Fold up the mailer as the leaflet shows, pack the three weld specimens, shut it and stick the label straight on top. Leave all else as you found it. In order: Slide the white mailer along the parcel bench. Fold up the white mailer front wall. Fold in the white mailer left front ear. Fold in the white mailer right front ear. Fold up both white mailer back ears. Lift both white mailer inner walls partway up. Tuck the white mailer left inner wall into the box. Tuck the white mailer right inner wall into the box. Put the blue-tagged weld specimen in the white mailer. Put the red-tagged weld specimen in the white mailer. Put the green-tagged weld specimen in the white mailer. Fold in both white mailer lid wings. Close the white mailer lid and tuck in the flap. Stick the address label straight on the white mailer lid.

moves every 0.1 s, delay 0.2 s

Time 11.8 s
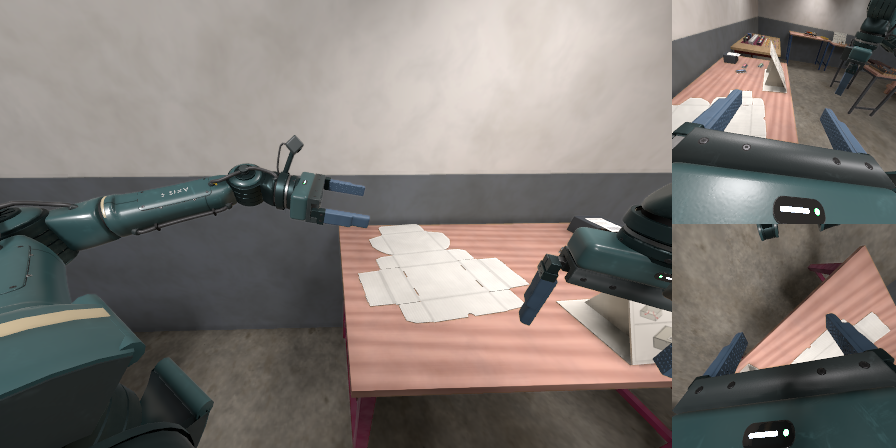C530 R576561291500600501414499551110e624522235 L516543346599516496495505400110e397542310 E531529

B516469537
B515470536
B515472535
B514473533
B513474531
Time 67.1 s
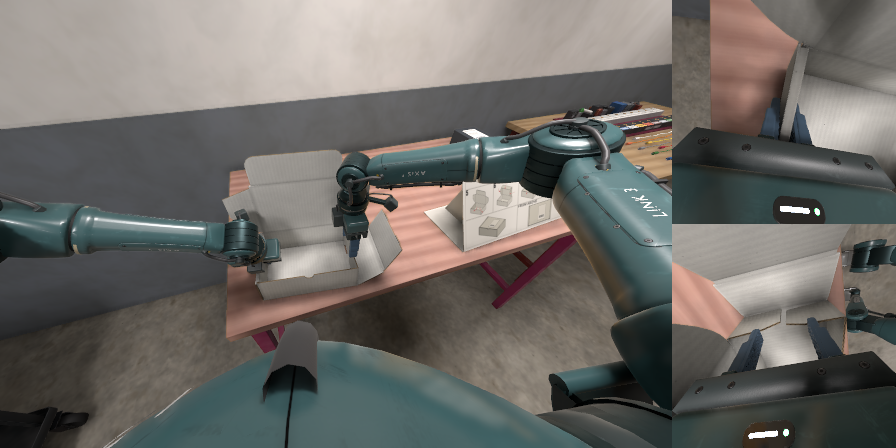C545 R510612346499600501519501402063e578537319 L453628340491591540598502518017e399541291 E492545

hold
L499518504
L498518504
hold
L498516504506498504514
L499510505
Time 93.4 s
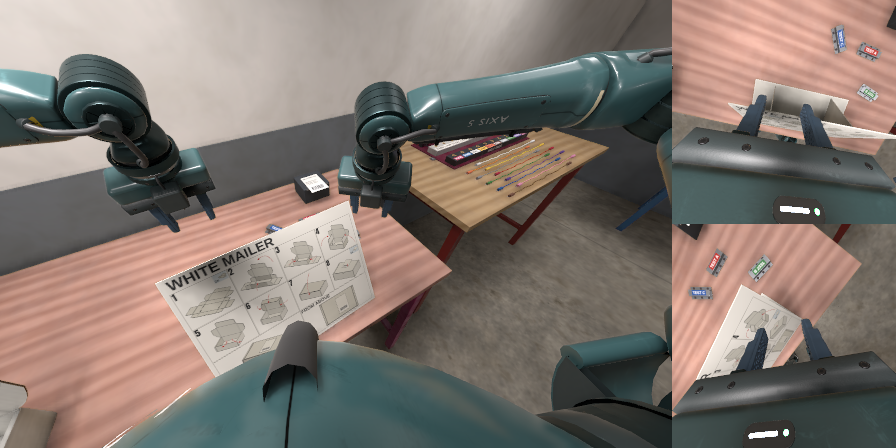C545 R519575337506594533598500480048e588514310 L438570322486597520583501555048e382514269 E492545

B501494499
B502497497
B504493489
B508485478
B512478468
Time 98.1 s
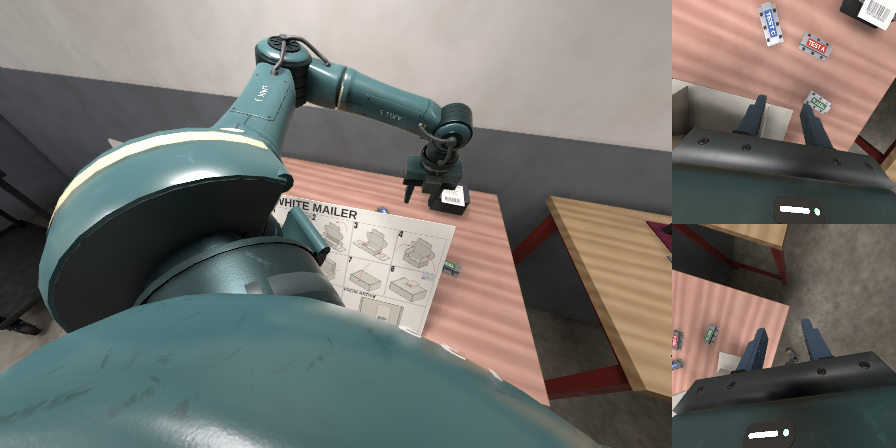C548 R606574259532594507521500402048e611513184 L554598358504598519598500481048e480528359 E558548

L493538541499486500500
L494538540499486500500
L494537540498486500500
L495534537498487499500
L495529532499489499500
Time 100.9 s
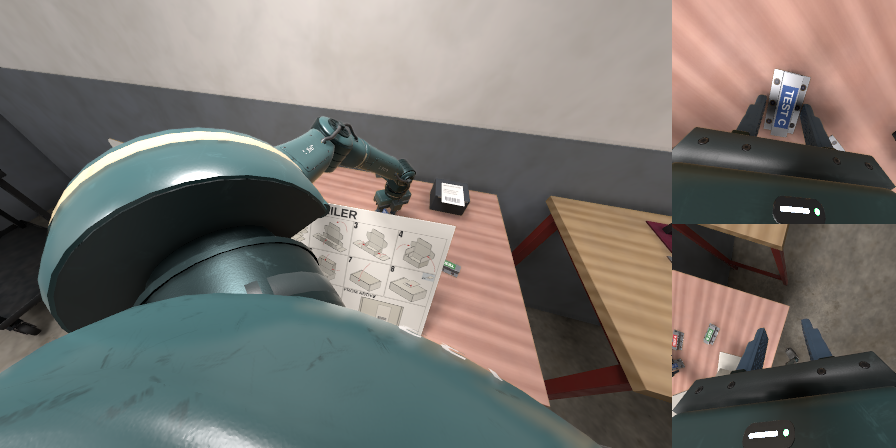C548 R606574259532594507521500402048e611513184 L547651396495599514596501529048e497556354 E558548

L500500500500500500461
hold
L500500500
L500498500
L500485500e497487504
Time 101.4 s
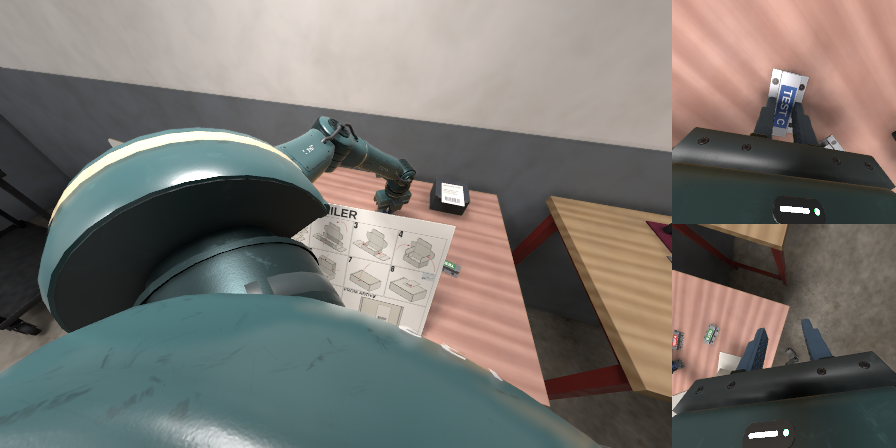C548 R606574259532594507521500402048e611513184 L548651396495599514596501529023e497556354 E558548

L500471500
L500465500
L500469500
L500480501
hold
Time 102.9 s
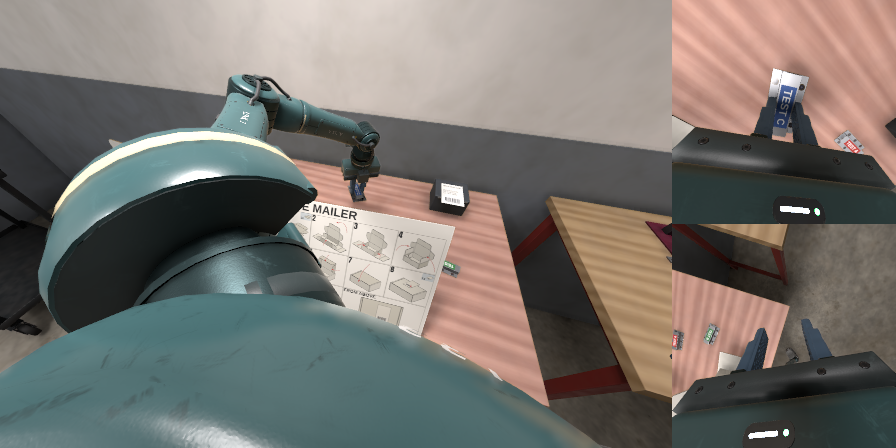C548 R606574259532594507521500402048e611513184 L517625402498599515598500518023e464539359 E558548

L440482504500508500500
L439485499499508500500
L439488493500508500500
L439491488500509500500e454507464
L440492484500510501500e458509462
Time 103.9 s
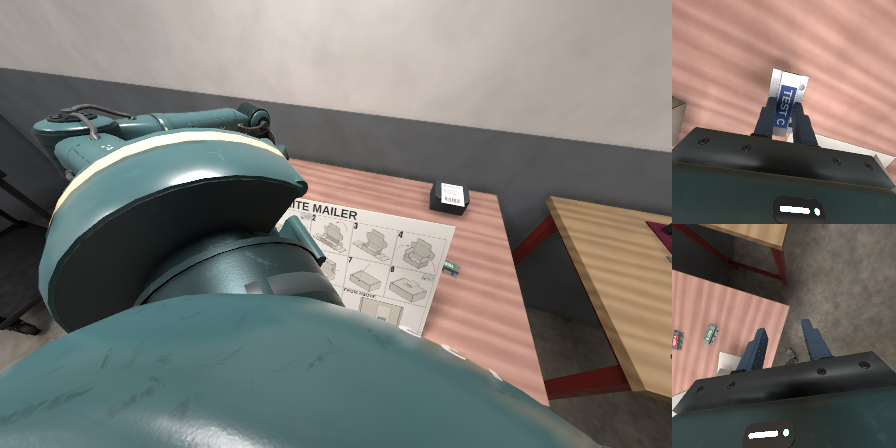C548 R606574259532594507521500402048e611513184 L451611393503599515599499484023e412542326 E558548

L455498456500510501500e480498445
L462499453499509501500e485495446
L473500462499506500500e491496457
L482500475499504500500e496494474
L487500481499504500500e499466488
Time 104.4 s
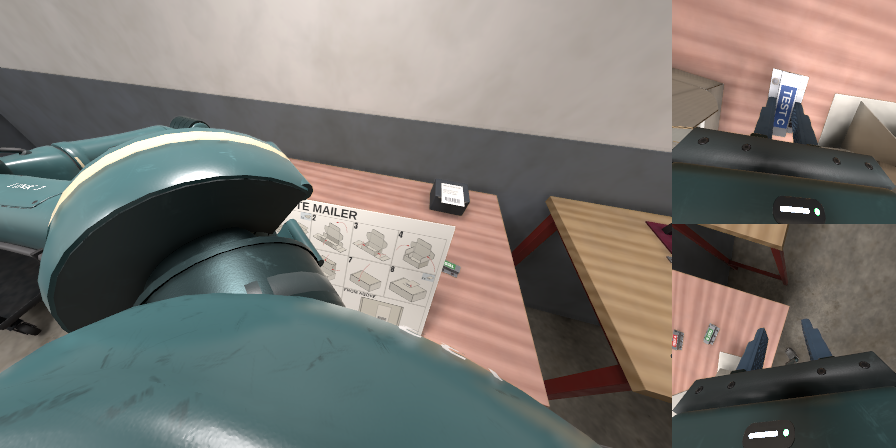C548 R606574259533594507521500402048e611513184 L427610371506599514594499467023e400541297 E558548

L487500482500504500500e504438500
L490500487e506449503
L496499495e504480502
hold
L500500500
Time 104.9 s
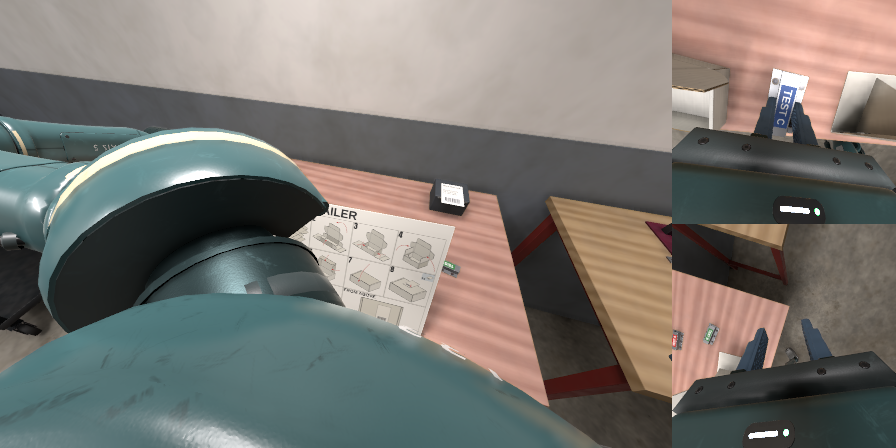C548 R606575259532594507521500402048e611513184 L421610362507599514592499462023e400522290 E558548

L500500499
L490503491500501500500e506477504
L474506481500502500500e514455509
L460508474500502500500e516457509
L450509472500502500500e512473506
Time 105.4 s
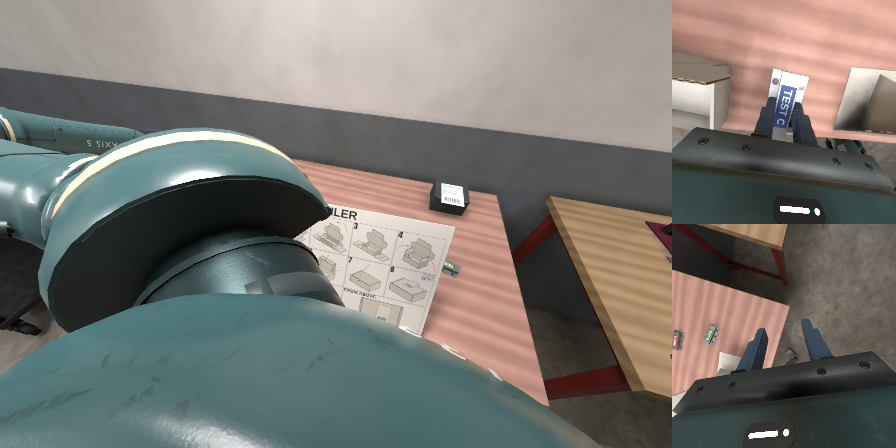C548 R606574259533594507521500402048e611513184 L419611360507599514592499461023e402517291 E558548

L443510479500502501500e503494502
L440511491500502501500e495513504
L443514506e491527511
L446517521500501500500e490540518
L453518530
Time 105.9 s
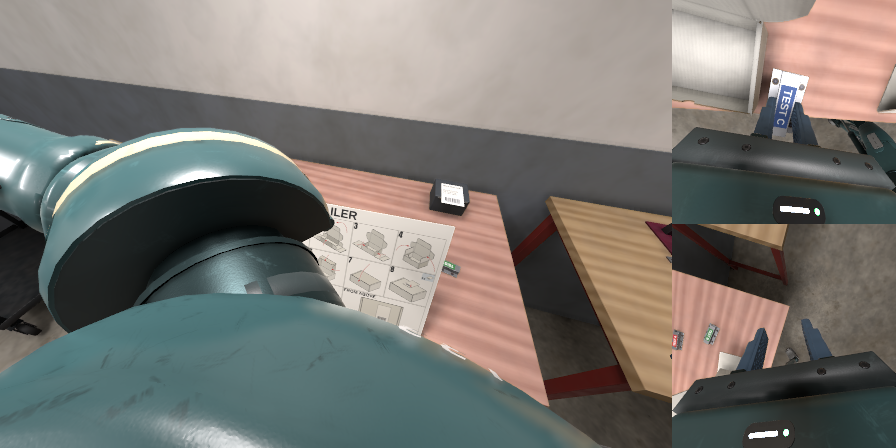C548 R606574259532594507521500402048e611513184 L388617350508599514591499459023e405508294 E558548

L460517533
L472512526e501541521
L488505513e501521510
hold
hold
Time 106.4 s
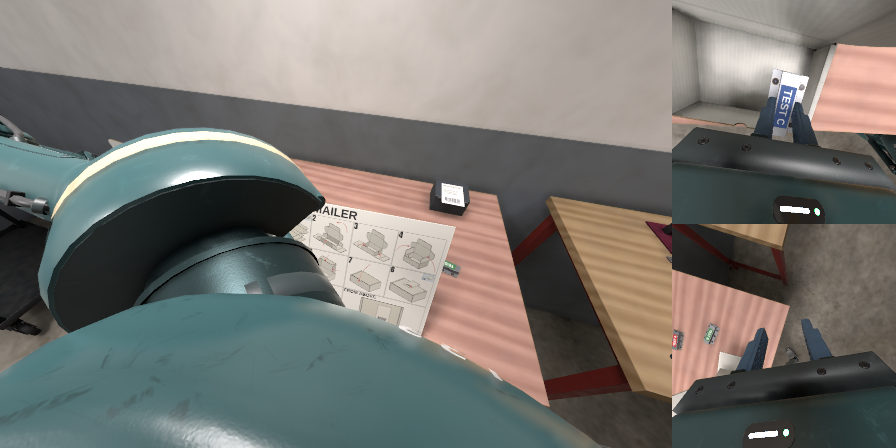C548 R606574259532594507521500402048e611513183 L367626363508599514591498458023e402531305 E558548

hold
hold
L501516499
L502532499500499500500
L501540500
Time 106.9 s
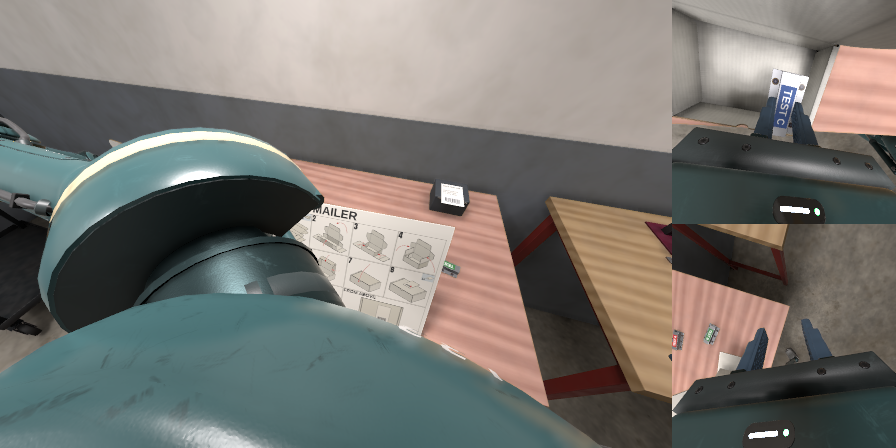C548 R606575259532594507521500402048e611513184 L367626364508599514591499458023e402533306 E558548

L500541500500499500500e504543502
L500533500e505540498
L500523499e505529500
L500516499e505519501
L500513499500500500519e505514502
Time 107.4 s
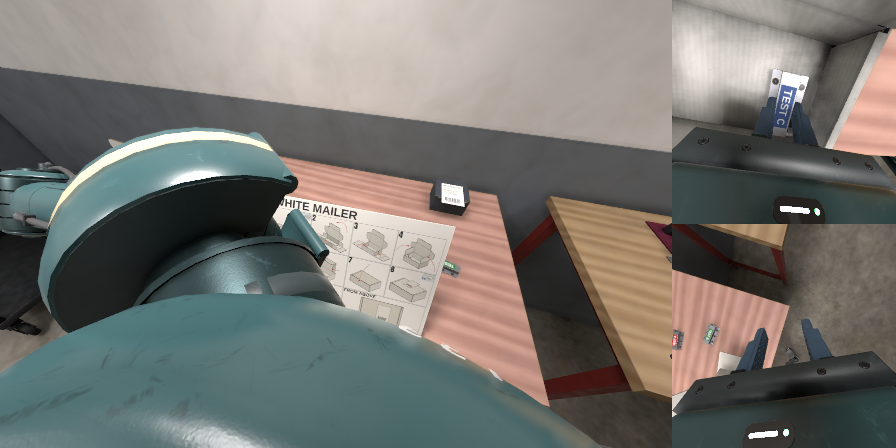C548 R606574259532594507521500402048e611513184 L367646363508599514591498459023e404551307 E558548

L500507499e503507501
Le501502499
hold
hold
hold
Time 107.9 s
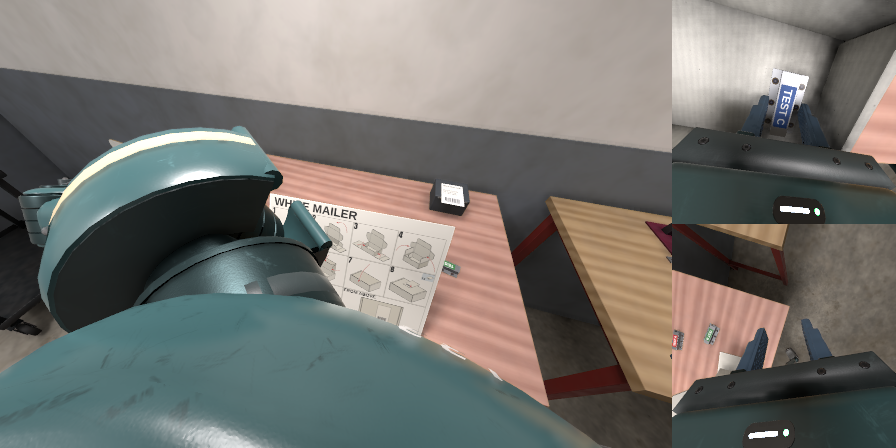C548 R606574259532594507521500402048e611513184 L367651363508599514591498459042e406558308 E558548

L500479500e492483489
L500456500e486465481
L503443497e486451479
L509444492e489445478
L522455482
L535467473e499443470
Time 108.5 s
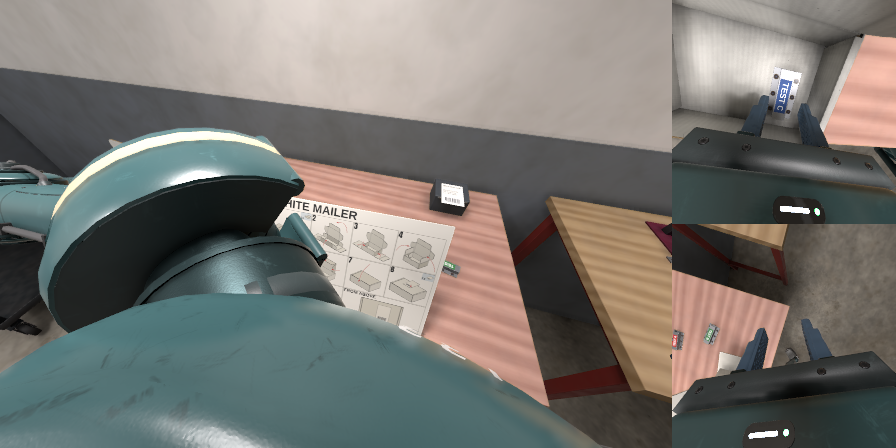C548 R606574259533594507521500402048e611513184 L368635363508599514591499459042e401545301 E558548

L546477471500501500500e507438483
L554484475500501499506e515439500
L558488488500502499500e523443519
L560489502500503499500e527453533
L558490516499505499500
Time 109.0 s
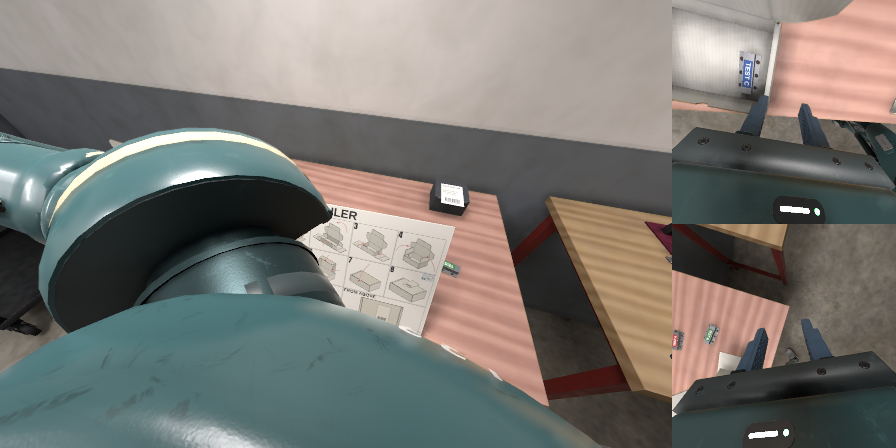C548 R606574259533594507521500402048e611513184 L388618350507599514591499458048e403512292 E558548

L553490529499506499500
L547492538500507499500
L543495544500509499500
L536497545500509500500
L529499541500509500500
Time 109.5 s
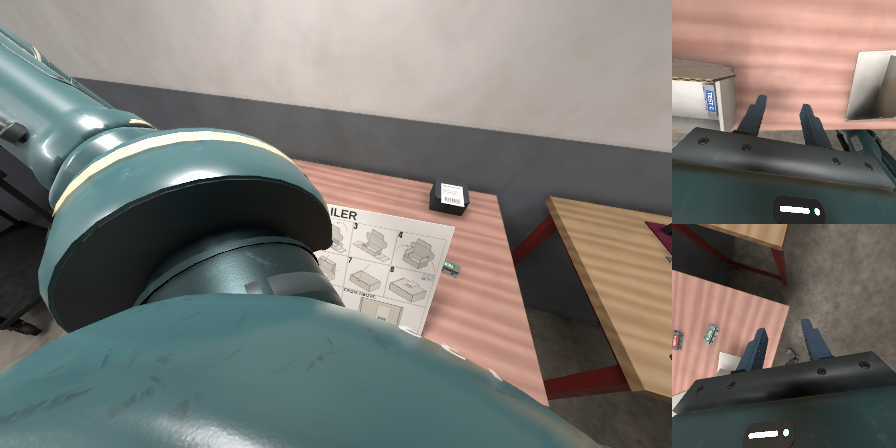C548 R606574259533594507521500402048e611513184 L417612361509599513586499450048e416496311 E558548

L517500526501506499500
hold
L500499501
hold
L501500502
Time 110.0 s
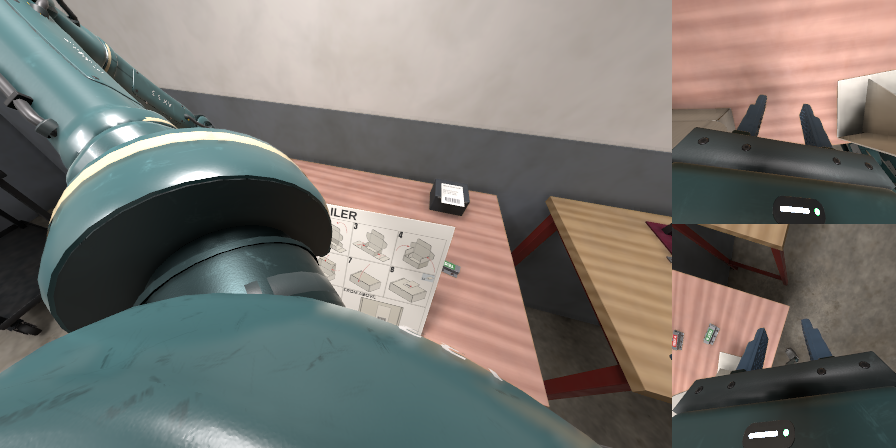C548 R606574259532594507521500402048e611513184 L430611377510599511579499439048e421500322 E558548

L511500514500505500500
L524499528500510500500
L534500537500513501500
L539501541500514501500
L544501538500515500500
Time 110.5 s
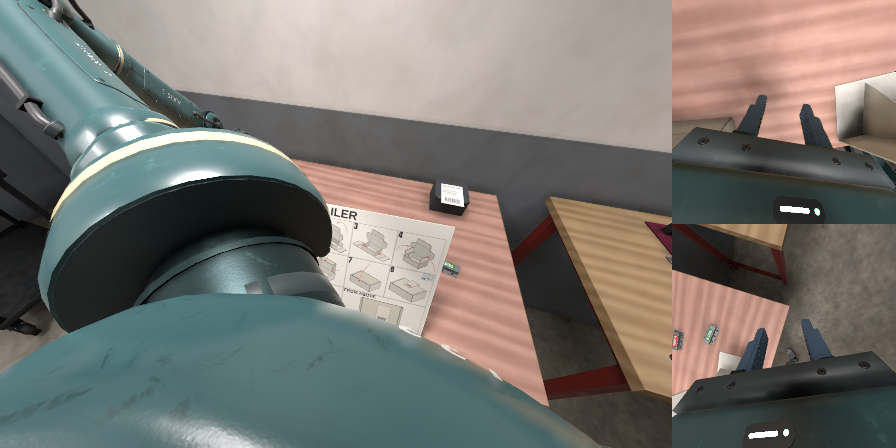C548 R606574259533594507521500402048e611513184 L435611384512599511575499433048e422503326 E558548

L548501533500516499500
L552501527500517500500
L555501521501517500500
L557501516501516500500
L557501513500516500500
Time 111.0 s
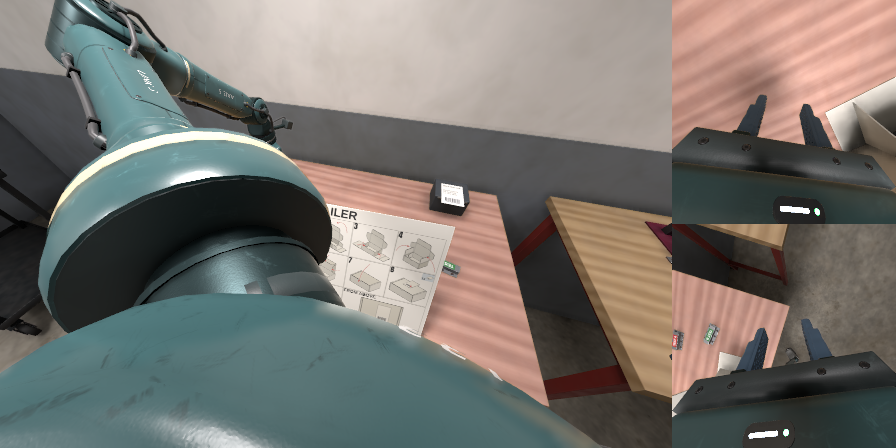C548 R606574259533594507521500402048e611513184 L460611403514599506551499414048e430516341 E558548

L558502509500516500500
L559502504501516499500
L559502499501517499500
L559502495500517500500
L558502491500517500500e535534509
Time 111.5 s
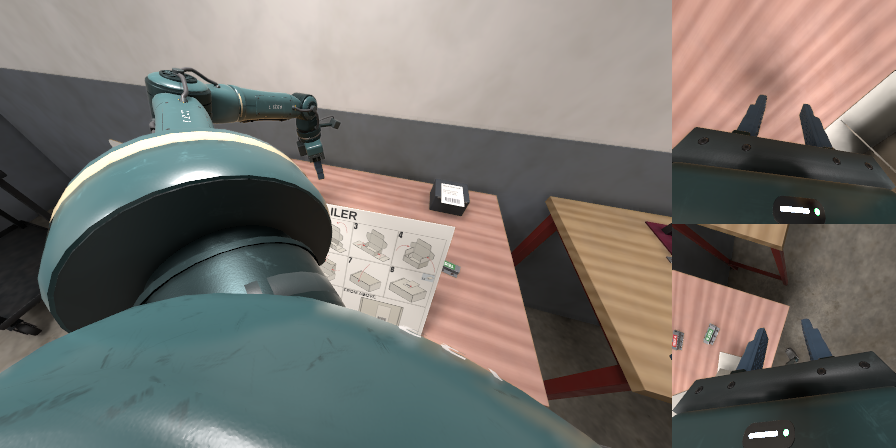C548 R606574259533594507521500402048e611513184 L492612409515599502522499402048e439538350 E558548

L558502487501517500500e536523508
L557502484501517500500
L556502484500517500500
L552502485500515500500
L546502487500513500500
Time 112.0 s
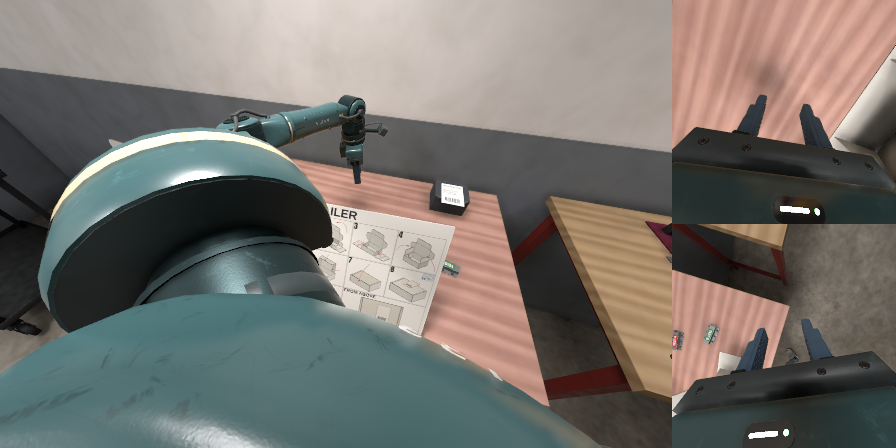C548 R606574259533594507521500402048e611513184 L521612404516599498492500400048e459556355 E558548

L528501492500509500500
hold
L500500500
hold
hold
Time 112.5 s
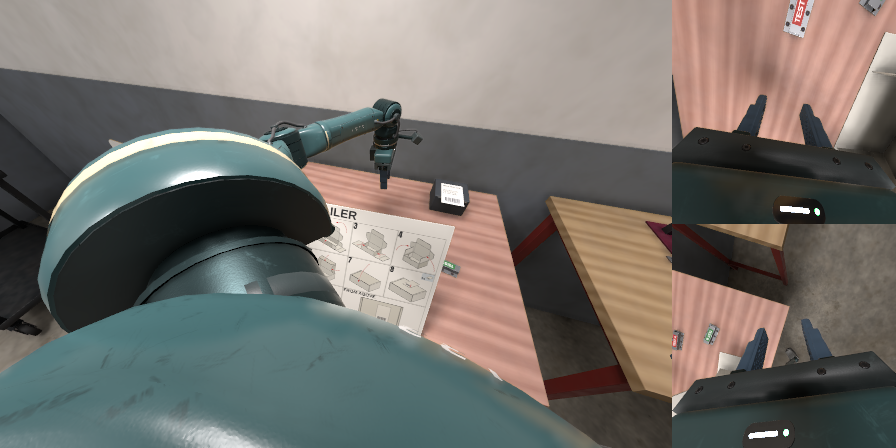C548 R606574259532594507521500402048e611513184 L542613398514599495469499405048e475561356 E558548

B503496499
B509489496
B516481493
B521475490
B524471489
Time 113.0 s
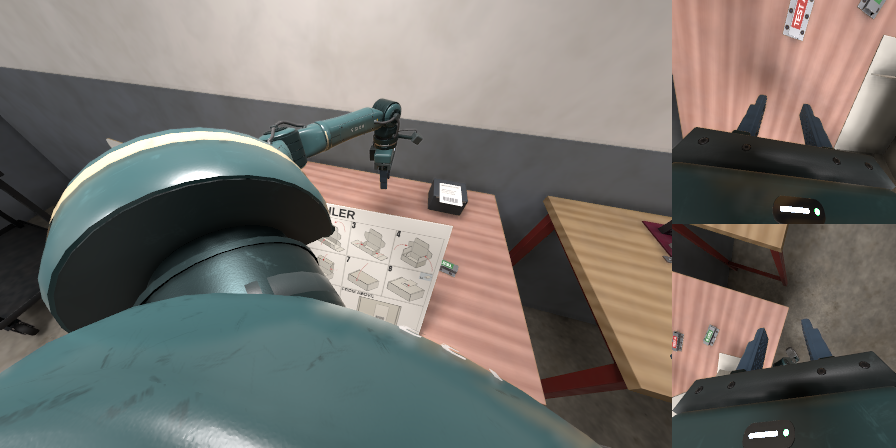C548 R606574259533594507521500402048e613513183 L543613398515599495469499405048e477561356 E558548

B524470488
B522472489
B519476491
B514482494
B508491496
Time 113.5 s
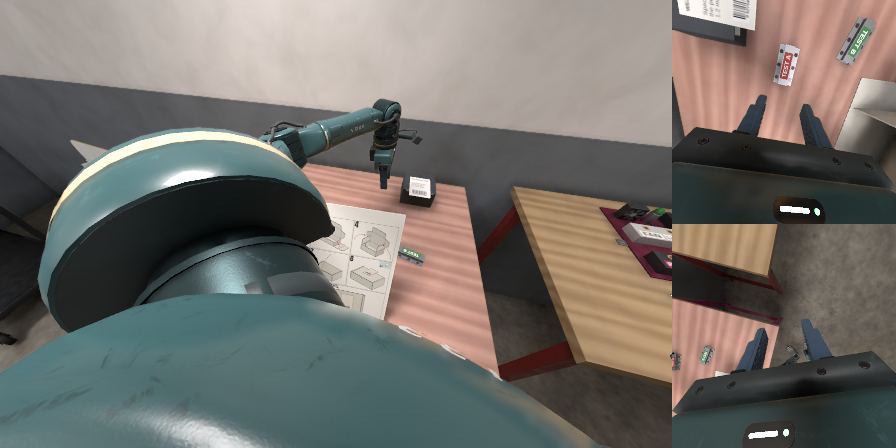C548 R606574259532594507521500402048e611513184 L542613398514599495469499405048e474561356 E558548

hold
L498501501500500499500
hold
hold
hold
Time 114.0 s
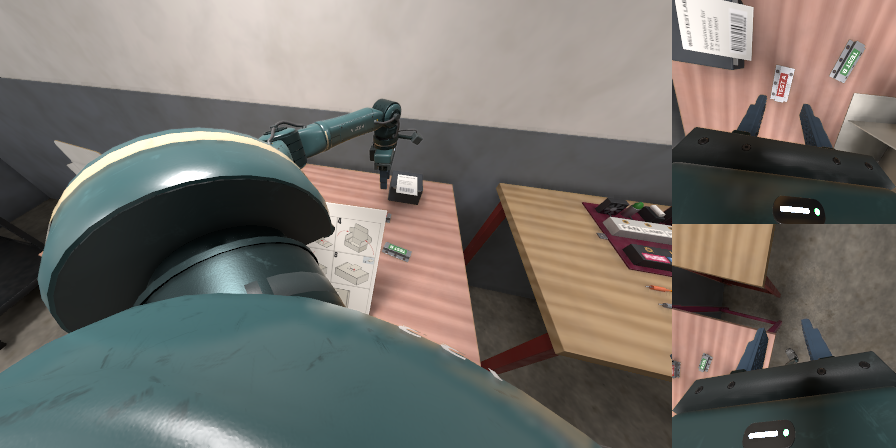C548 R606574259532594507521500402048e611513184 L542613398515599495469500405048e475561356 E558548

L500500500
hold
hold
hold
hold
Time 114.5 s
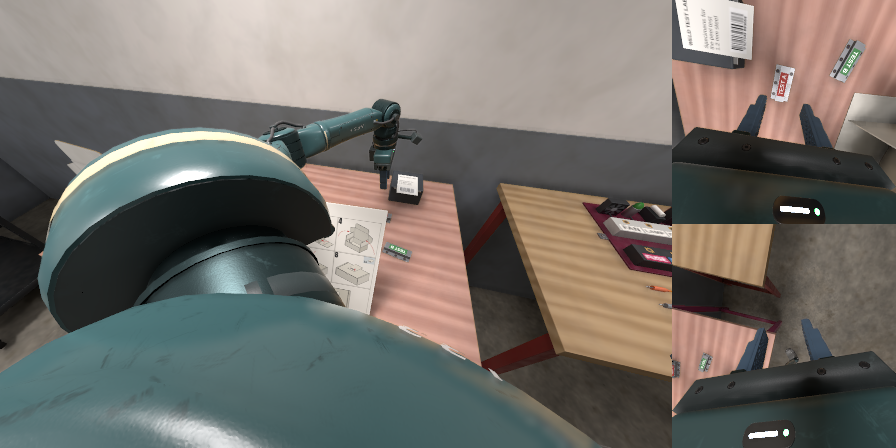C548 R606574259532594507521500402048e611513184 L542613398515599495469500405048e474561356 E558548

Le498490503
Le497483505
L500499501e498482505
Le499484504
L500499501e499486503
Le499487502
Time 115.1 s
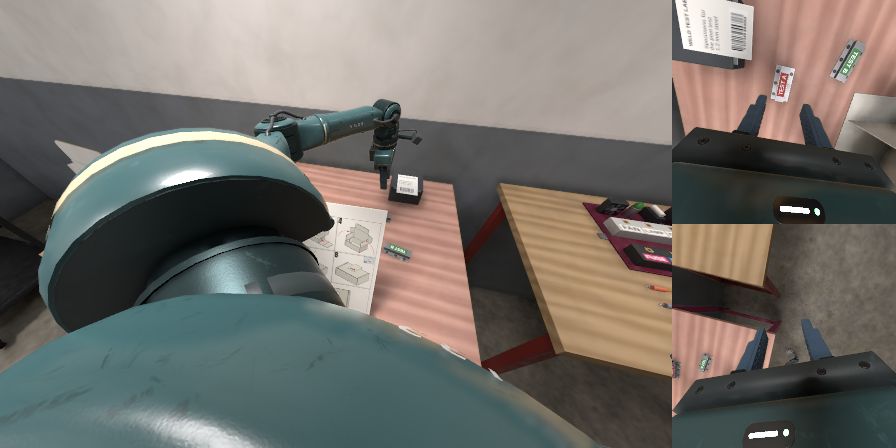C548 R606574259533594507521500402048e611513184 L542613398515599495469499405048e474555358 E558548

L500499500e500486502
Le500484502
Le501484502
L500499500501501500500e502487502
L501499500e502487501
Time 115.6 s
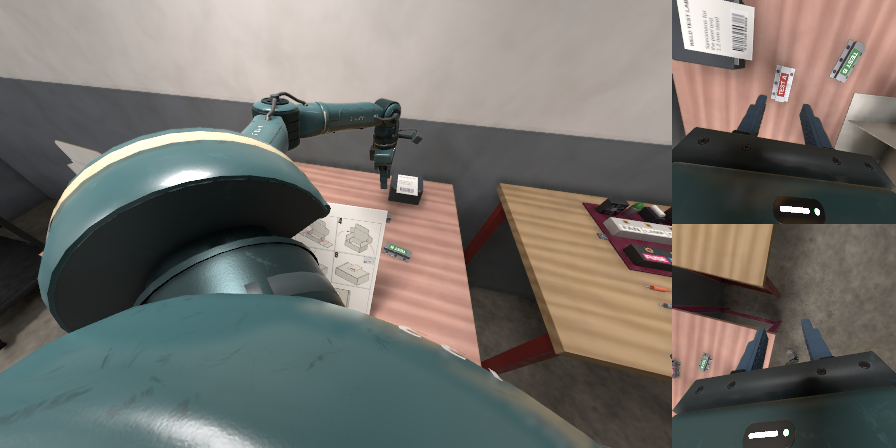C548 R606574259533594507521500402048e611513184 L542613398515599494470499405048e474547359 E558548

Le503487501
Le504486501
Le504486501
L500499501e504487501
Re500500500 Le505487500
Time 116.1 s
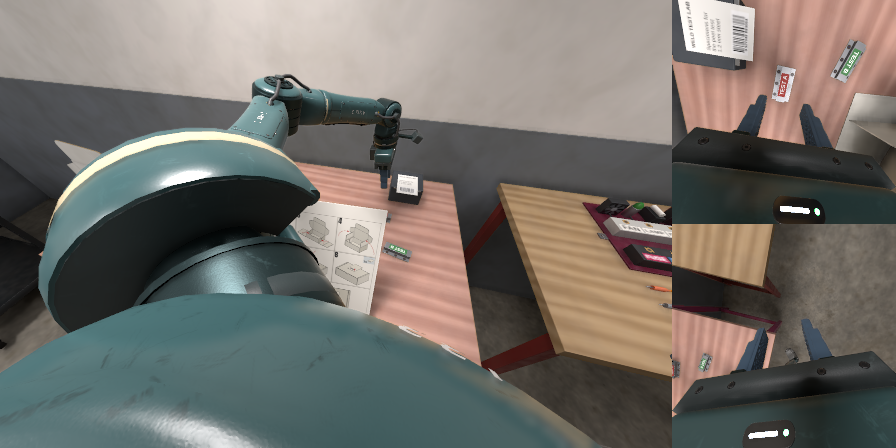C548 R606574259532594507521500402048e611513184 L542613398515599495469500405048e475539360 E558548

Le506486499
Le506487499
hold
hold
hold
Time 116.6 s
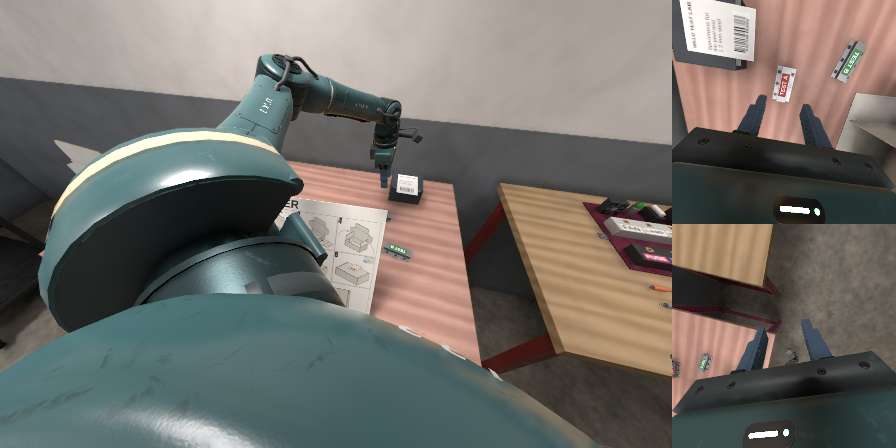C548 R606574259532594507521500402048e611513184 L542613398515599495469500405048e478532360 E558548

L500522500
L500545499
L500558499499499500500
L500559499
L500554499
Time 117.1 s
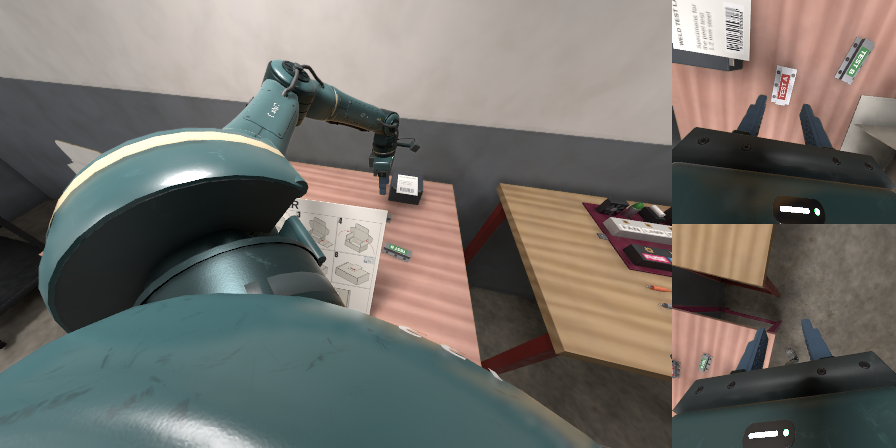C548 R606574259533594507521500402048e611513184 L542623398515599495469499405048e481536360 E558548

L500544499
L500531499
L500519500500500500460
L500509500500500500460
L500503500500500500460
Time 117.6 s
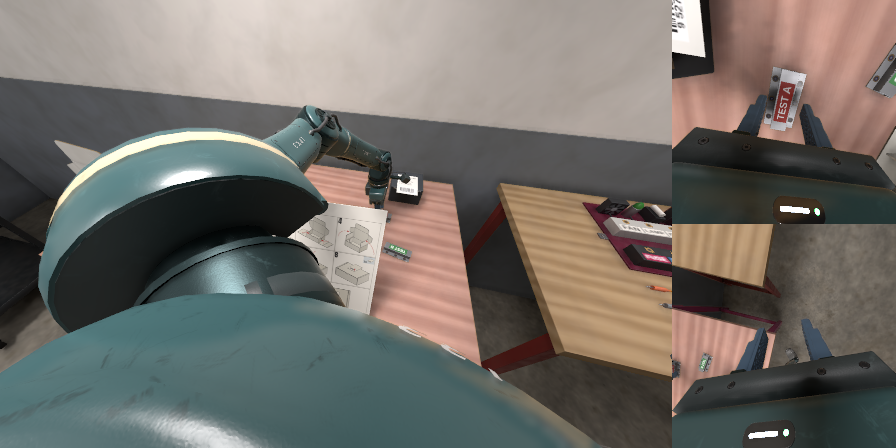C548 R606574259532594507521500402048e611513184 L542649398515599494470499405048e491553357 E558548

L500500500501500500463
hold
L500500500500500500500
L500497501
L500485501
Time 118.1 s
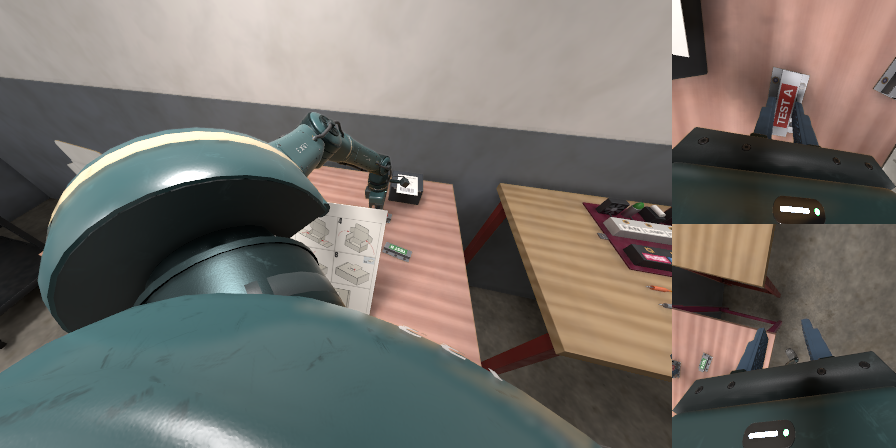C548 R606574259532594507521500402048e611513184 L542652398515599494470499405023e492555356 E558548

L500472501
L500465500
L499467499
L500480499
L500494500
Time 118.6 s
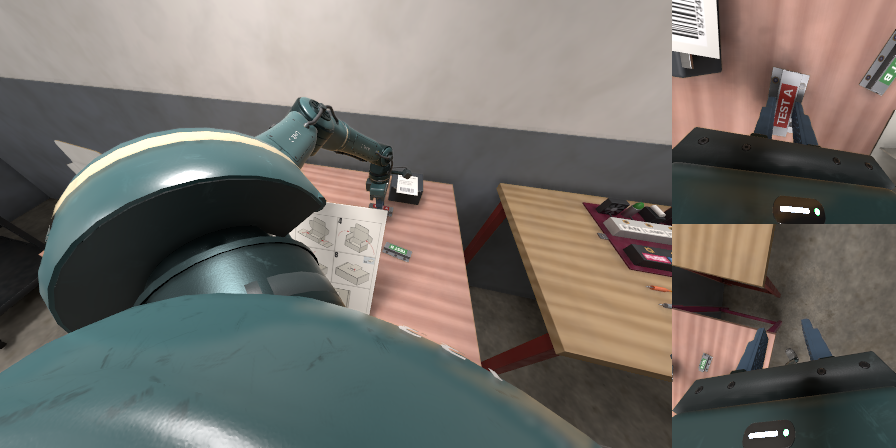C548 R606574259532594507521500402048e611513184 L542641398515599494470499405023e487547358 E558548

hold
hold
hold
hold
R507507499500492501500 L502481490500496500500
R514515497499483502500 L504461480500491500500
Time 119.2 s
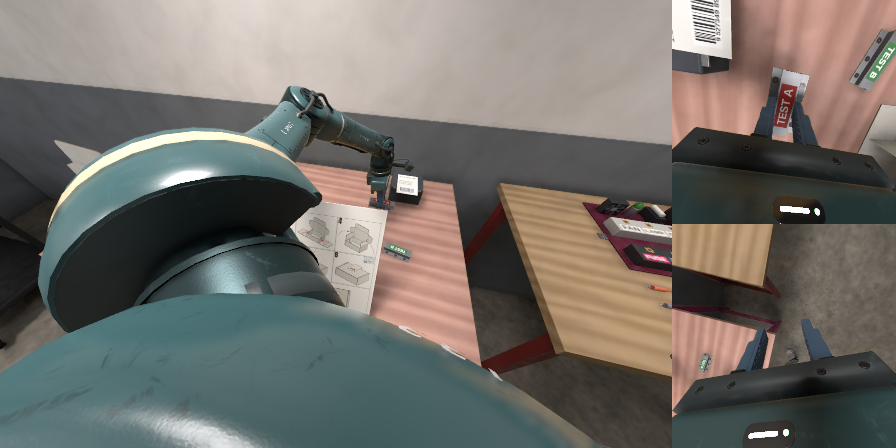C548 R606574259532594507521500402048e611513184 L542637398515599494470499405023e485544359 E558548

R518519495499478502500 L505450474500489500500e471474502
R519520495499475502500 L505447472499488500500
R520521496499474502500 L505446472499487500500
R520521495499474502500 L506447472500488500500
R520521494499474502500 L506447472500488500500
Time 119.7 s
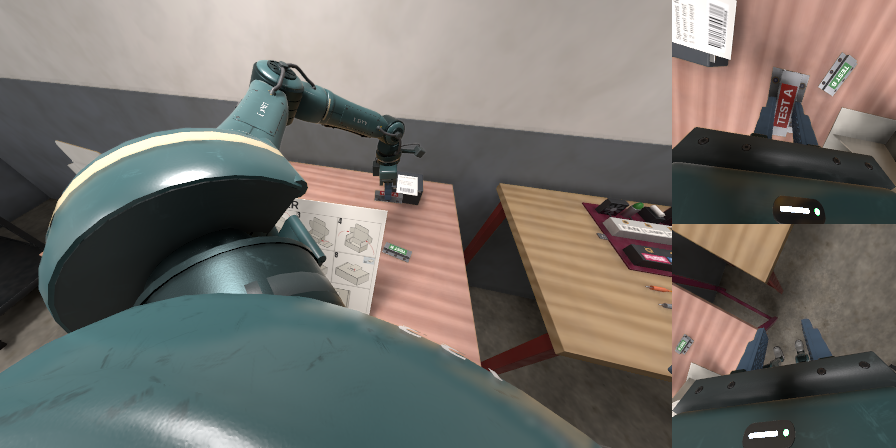C548 R613582258526595515550500414048e612519176 L544617387516599497485499401023e474534360 E558548

R520522495498474502500 L505446471499488500500
R520522495498473501500 L506446470499487500500e493481496
R520521494498473501500e500509495 L506449468499487501500
R521521493498473501500 L508455461499487501500
R521521494498473500500 L509462455499486500500
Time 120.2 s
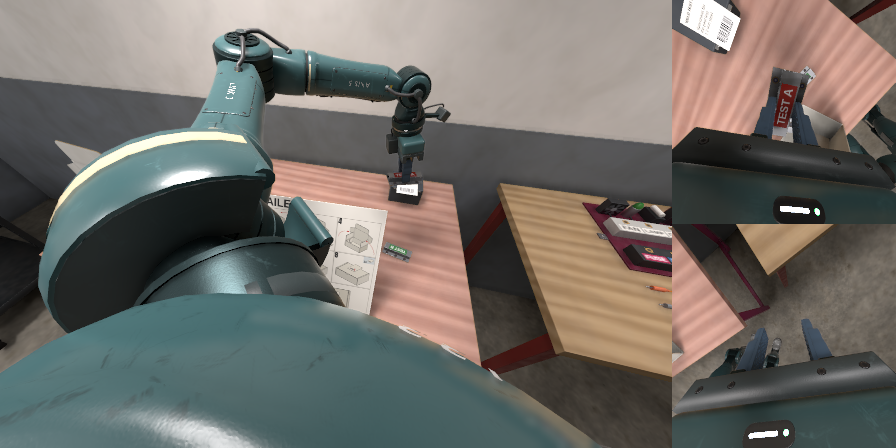C548 R625594255513597522585500448048e612528169 L547588371516599501509499400023e466524358 E558548

R520523494497473500500 L510474449500485500500
R520522494497473500500 L511484444500486500500
R521522493497473500500 L512490442499486500500
R521521493497473499500 L512493441499486500500e529478493
R519519494498476499500 L510496445499487500500e531476490
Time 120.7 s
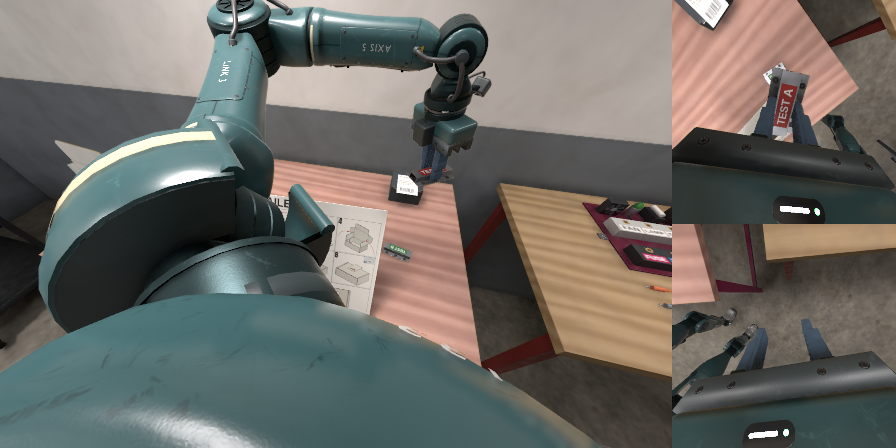C548 R636606252501598521600500496048e613534171 L552570346514599505534500406023e471515356 E558548

R516516495498480500500 L508497453499489500500
R509509497499488500500 L505498473499493500500
hold
L500500500
hold
